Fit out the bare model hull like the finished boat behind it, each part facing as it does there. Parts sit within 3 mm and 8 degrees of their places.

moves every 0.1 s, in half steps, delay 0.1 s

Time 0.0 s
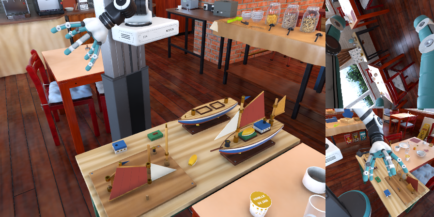C531 R415565472419556481543533416158t500410647i585472647m553573647r447573647l415472647e467454552

hold
B498497500
B492489500
B483479500
R491500499 B476470500
B473465500
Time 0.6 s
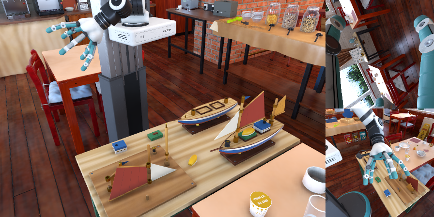C531 R408565472419555481543533416158t500410647i585472647m553573647r447573647l415472647e462454552

B473465500
R502500499 B475469500
B481475500
B488485500
hold
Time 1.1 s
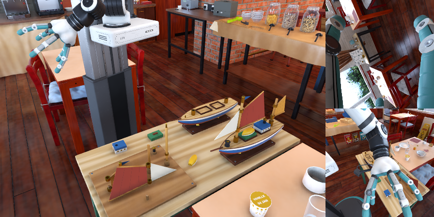C531 R387565469419556481543533416158t500410647i585472647m553573647r447573647l415472647e440454549

hold
hold
hold
hold
hold
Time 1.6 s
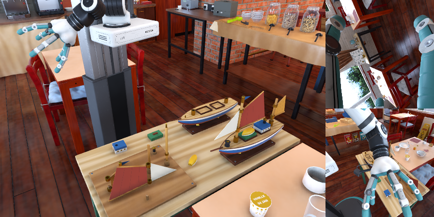C531 R387565469419556481543533416158t500410647i585472647m553573647r447573647l415472647e439454549

hold
hold
R510514503500504494500t500501500i499500500l501500500
R519532506501508485500t500504500i496501500m498497500r502497500l504501500
R529546509501512478500t500507500i493502500m496494500r504494500l507502500
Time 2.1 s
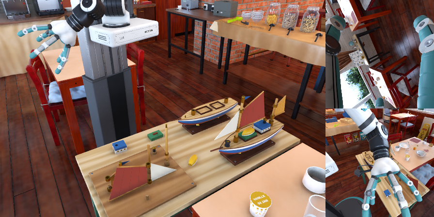C531 R388568469421558482542532415158t500411647i585472647m553573647r447573647l415472647e439455548

R536554510502514476500t500509500i491503500m494492500r506492500l509503500
R541556508501514474500t500510500i491503500m494491500r506491500l509503500
R543554508501516474500t500508500i490503500m494491500r506491500l510503500
R545552507501516474500t500506500i490504500m494491500r506491500l510504500
R546552504500516472500t500505500i490504500m493491500r507491500l510504500
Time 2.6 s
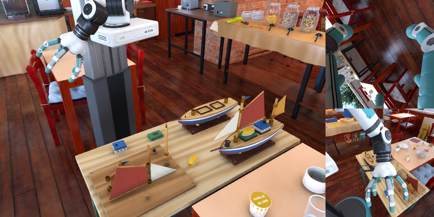C531 R397581471433573492537524410136t500424647i572476647m545561647r455561647l428476647e439457542

R550548503499516473500t500506500i490504500m493491500r507491500l510504500
R552546502499516473500t500507500i490503500m493491500r507491500l510503500
R551546500499516475500t500508500i489503500m494491500r506491500l511503500
R551542499497518475500t500508500i489503500m493491500r507491500l511503500
R552540498496518476500t500509500i489503500m493491500r507491500l511503500
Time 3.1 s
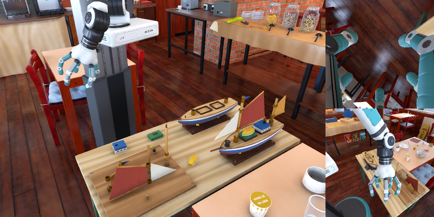C531 R413596472453588501527515405104t500435647i555482647m534546647r466546647l445482647e440460535

R554538495496518476500t500509500i489504500m493491500r507491500l511504500
R553536493496518476500t500508500i495502500m497496500r503496500l505502500
R552534492496518476500t500509500i495502500m497496500r503496500l505502500
R552534492496518478500t500510500
R553532489496520478500t500503499i494502499m496495499r504495499l506502499
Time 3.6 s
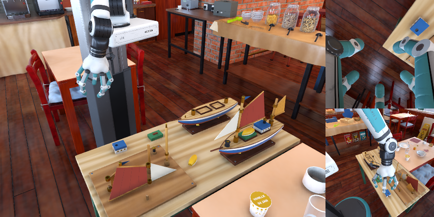C531 R428607469473596503512507401079t500449647i544486647m527537647r473537647l456486647e442464528

R553530487494520479500t500512497i482506495m489485495r511485495l518506495
R550528484492520479500t500503500i500500499m500500499r500500499l500500499
R548526485493520481500t500506499i496501499m498497499r502497499l504501499
R545524484496520482500t500498501i509497502m506507502r494507502l491497502
R539520484495518485500
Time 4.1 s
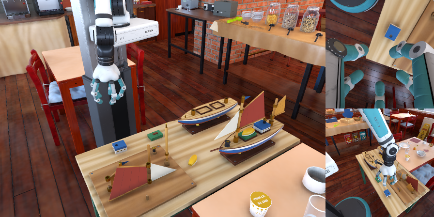C531 R443615465492600502493501400062t500458646i536488645m522531645r478531645l464488645e443468522

R529516487495514487500i505498501
R515508495497508492500
hold
Rm500501500r500501500
hold
hold
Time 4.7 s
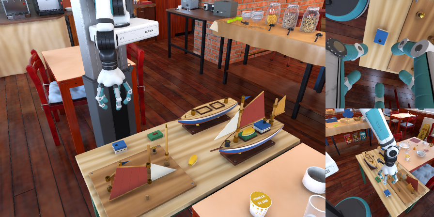C531 R448618462499600500484500401072t500456646i541486646m526535646r474535646l458486646e444471519

hold
R499498503
R499496504
hold
R499498503
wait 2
R499502503
R499510503e500510500
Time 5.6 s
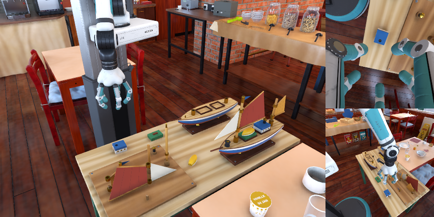C531 R448618463499600500485500401072t500456646i541486646m526536646r474536646l458486646e444471519

R499522503e499524503
R499534503e499536503
R498542501e499544498
R498552501e500548494
R501548502e501546496
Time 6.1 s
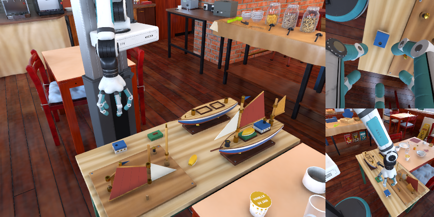C531 R448626463499600500485500401072t500456646i541486646m526536646r474536646l458486646e444478519

R501540502e500540500
R499538503e498538501
R499540503e500540500
R498540501e500540500
R498536501e499538503
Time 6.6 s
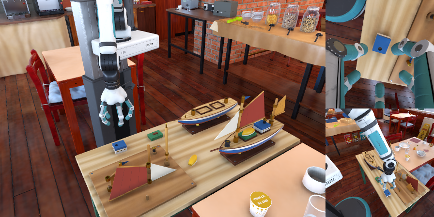C531 R448640463499600500485500401072t500456646i541486646m526536646r474536646l458486646e444490518

R499536503e499538503
R499538503e500540500
R501538502e500540500
R500538500e499540503
R499538503e499542503
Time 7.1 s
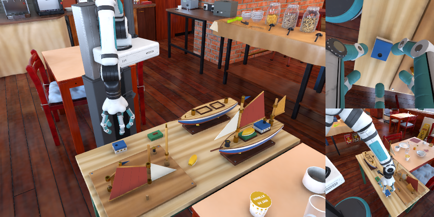C531 R448650463499600500485500401072t500456646i541486646m526536646r474536646l458486646e444501518

R499538503e499540503
R499532503e499536504
R500522500e498528507
hold
R499500503
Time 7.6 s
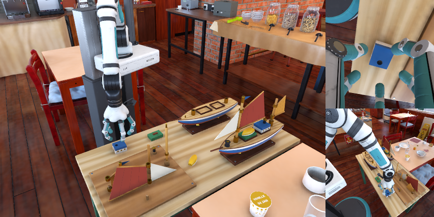C531 R448659462499600500485500401072t500456646i541486646m526536646r474536646l458486646e444511519

hold
hold
hold
R496514495497502499500
R493530492
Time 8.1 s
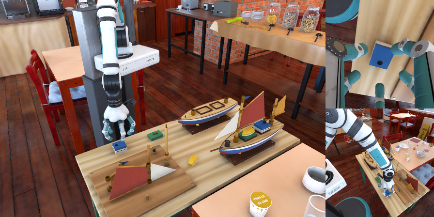C531 R448659462499600499484499401072t500456646i541486646m526536646r474536646l458486646e444511519

R493538494
R497540499
R498538501
R499534503t500501500i499501500m499499500r501499500l501500500
R499526503t500505500i496502500m497496500r503496500l504501500
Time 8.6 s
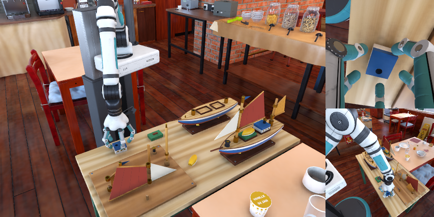C531 R447670461499600499484499401072t500456646i541486646m526536646r474536646l458486646e444518512

R499520503
Rt500504500i496501500m497496500r503496500l504502500
R499502503t500504500i496501500m497496500r503496500l504502500
Rt500504500i496501500m497496500r503496500l504502500
Rt500504500i496501500m497496500r503496500l504501500
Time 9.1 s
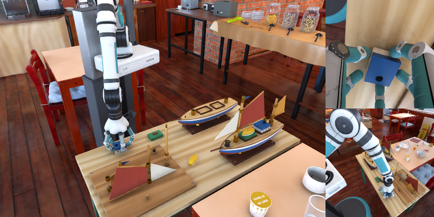C531 R447673461499600499484499401059t500463646i536488646m522530646r478530646l463488646e444521509

R500498500t500504500i496501500m497496500r503496500l505501500
Rt500504500i501500500m497496500r499500500
Rt500504500i501500500m497496500r500501500l504501500
Rt500501500i499501500m500499500r501499500l501500500
Rt500506498i490503497m495492496r507491497l508503497
Rt500512495i482506493m489485492r512484493l516506493
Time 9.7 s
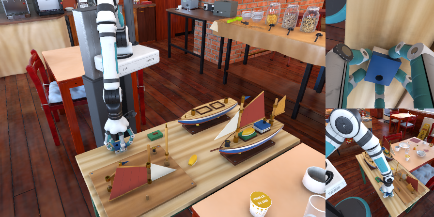C531 R447673461499600499484499401052t500467647i535489647m519527647r479529647l468489647e444521509

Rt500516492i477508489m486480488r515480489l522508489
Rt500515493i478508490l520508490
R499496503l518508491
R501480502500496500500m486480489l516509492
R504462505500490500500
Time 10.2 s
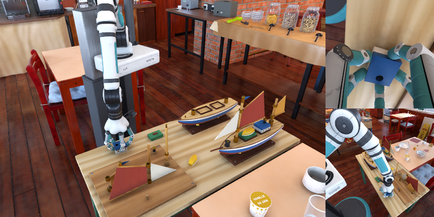C531 R447673461499600499484499401048t500470645i533489646m519526646r480527646l472489645e444521509

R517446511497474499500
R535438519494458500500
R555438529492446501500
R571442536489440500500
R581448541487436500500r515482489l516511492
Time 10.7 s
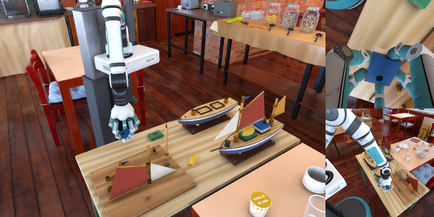C531 R457658466500600494519494402048t500470645i533489646m519526646r480527646l472489645e447510521

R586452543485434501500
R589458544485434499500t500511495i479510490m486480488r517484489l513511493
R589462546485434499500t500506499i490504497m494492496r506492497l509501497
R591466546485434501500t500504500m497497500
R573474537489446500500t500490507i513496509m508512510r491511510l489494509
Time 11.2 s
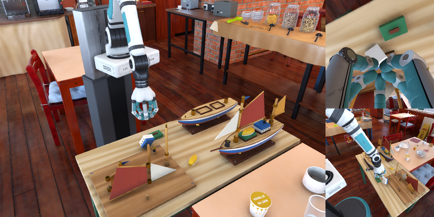C531 R481647477507598481572482433009t500484640i512496638m507508637r494510638l488497638e454501538

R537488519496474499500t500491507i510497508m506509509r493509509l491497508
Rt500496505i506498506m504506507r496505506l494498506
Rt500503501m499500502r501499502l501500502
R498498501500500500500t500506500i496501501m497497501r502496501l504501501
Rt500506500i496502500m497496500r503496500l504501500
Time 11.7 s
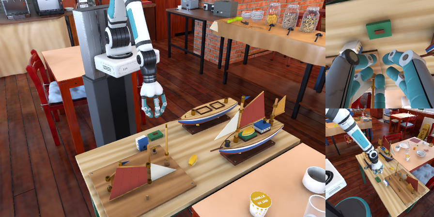C531 R489644480510597480583481448024t500479647i520493646m511516647r488517647l481494647e456499543

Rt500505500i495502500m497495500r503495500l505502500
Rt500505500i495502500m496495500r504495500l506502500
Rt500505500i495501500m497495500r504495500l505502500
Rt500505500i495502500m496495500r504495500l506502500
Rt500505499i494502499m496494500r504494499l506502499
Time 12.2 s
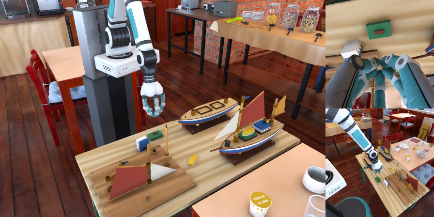C531 R489644480510597479583481448010t500486647i514495647m507510648r492511648l488496647e456499543

Rt500506500i494502500m495493501r505493501l507502501
Rt500503499i497501499m496495501l507502501
R490504491502506499500t500497499i501500499m502503497r499502497l497499498
R482510479506512500500t500493498i505499498m504506495r496506496l491497498
R474514469510516503500t500491499i508498499m508512498r494508496l490497497
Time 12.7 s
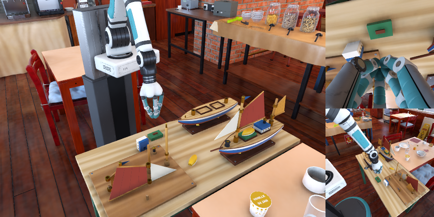C531 R488645479509598480582481445007t500487647i513495648m507508650r493509650l489496650e456499542

R471514466511520502500t500490500i510497499m507511498r493510498l489497498
R470514464511520502500t500489500i511496500m507511499r493510499l489497498
R468516465511520502500t500489500i511496500m506509499r493510500l489497499
R468516465511520502500t500489500i512496500m507510500r493510500l488496500
R470516464510520503500t500489500i512496500m507510500r493510500l488496500
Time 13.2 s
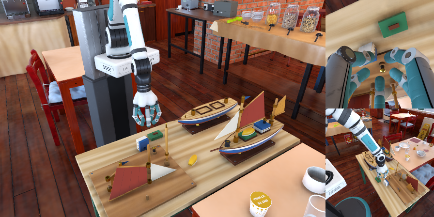C531 R480650470505599490571490430040t500471647i526491646m516523647r484522646l474492646e456504533

R473518467509520501500t500492500m506508500r494508500
R475520473509518501500t500495500
R482524481505512502500m502502500
R490528491503506501500
R495520498
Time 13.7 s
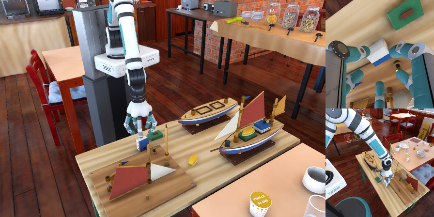C531 R474656462502600497559496420062t500461647i536488646m523532647r477532646l464488646e455510523

R498506501
hold
hold
hold
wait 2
R500516500
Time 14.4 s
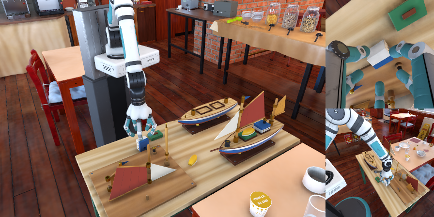C531 R474658462502600497559497419062t500461647i537488646m523531647r477532646l463488646e455512520

R500532500
R500538500
R499536503
R499532503
R497524503
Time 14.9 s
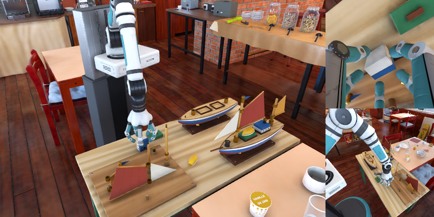C531 R474666462502600497559497419062t500461647i537488646m523531647r477532646l463488646e457516516

R496512506
R493502511
R491496512
R493492509
R494490507
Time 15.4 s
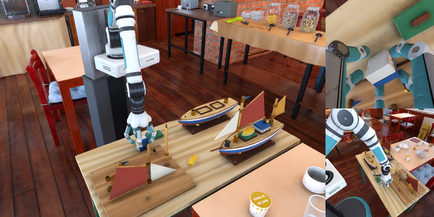C531 R472669464502600497559497419062t500461647i537488646m523532647r477532646l463488646e457518514

R495490508
R493490509
R491490512
R491490512
R491492512
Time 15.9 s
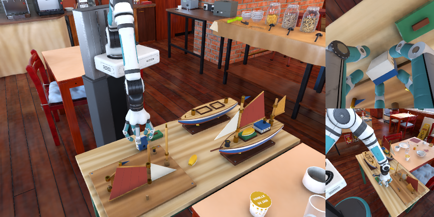C531 R471666466502600497559497419062t500461647i537488646m523532647r477532646l463488646e456516516

R490494512
R490494512
R491494510
R491494512
R493496511
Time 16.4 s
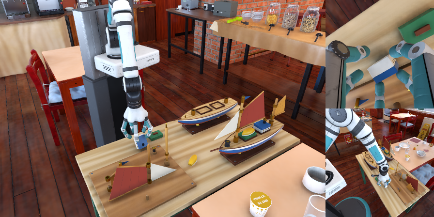C531 R469665469502600497559496419062t500461647i537488646m523532647r477532646l463488646e455513518

R493496509
R495496508
R495496508t500498500i502500500m501501500r499501500l498499500
R496496506i503499500m501502500r499502500l497499500
R495496504i502500500r499501500l498499500
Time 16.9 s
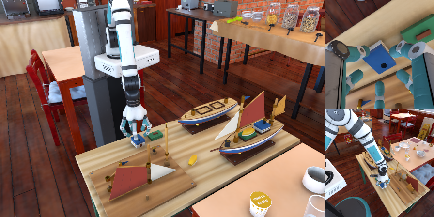C531 R467664471502600497559497419064t500460647i537488646m523532647r476532646l463488646e454512520

R497496503t500496500i504499500m502503500r498503500l496499500
R498496505
hold
hold
R498498501
hold
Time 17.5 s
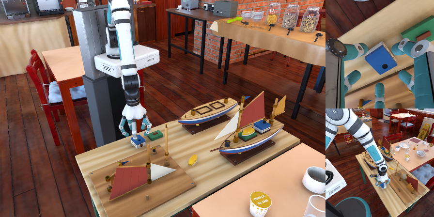C531 R467664472502600497559497419072t500456647i542487646m526535647r474535647l458487646e453512520

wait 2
R500500500498492501500
R502502499496482501500
R506504498492474503500
R506506498493470505500
R506510498493470505500
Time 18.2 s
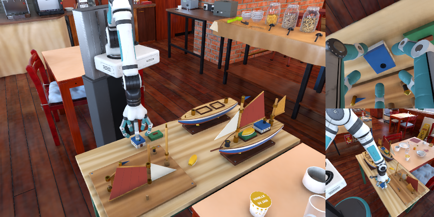C531 R468664471501600495568495427072t500456647i542487646m526535647r474535647l458487646e454512520

R504514499492472503500
R502524499494482502500
R501532502498492501500t500502500i499500500m499498500r501499500l501500500
R501532502t500505500i495501500m497496500r503496500l504501500
R498524501t500505500m497496500
